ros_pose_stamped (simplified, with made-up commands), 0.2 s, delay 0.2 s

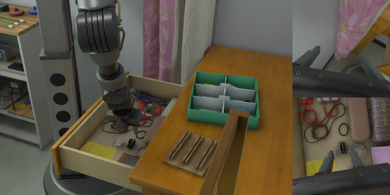R 160 -345 720, 14 39 -91, 94 -35 0, 40. L 129 363 839, 77 -4 -64, -6 -100 -2, 110. Base. Camera 149 -1378 1526, 6 84 -54, 100 -7 0
right_pose: {position: {x: 0.1597, y: -0.3455, z: 0.7203}, orientation: {x: -0.804, y: -0.555, z: -0.173, w: 0.121}}
right_gripper: {position: 0.0400}
left_pose: {position: {x: 0.1295, y: 0.3635, z: 0.8391}, orientation: {x: 0.904, y: -0.032, z: 0.427, w: 0.005}}
left_gripper: {position: 0.1100}
base: {forward: 0.0000, left: 0.0000, turn_left: 0.000}

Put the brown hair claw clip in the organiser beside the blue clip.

right_pose: {position: {x: 0.1715, y: -0.3294, z: 0.6823}, orientation: {x: -0.795, y: -0.543, z: -0.223, w: 0.153}}
right_gripper: {position: 0.0330}
left_pose: {position: {x: 0.1296, y: 0.3635, z: 0.8391}, orientation: {x: 0.904, y: -0.032, z: 0.427, w: 0.005}}
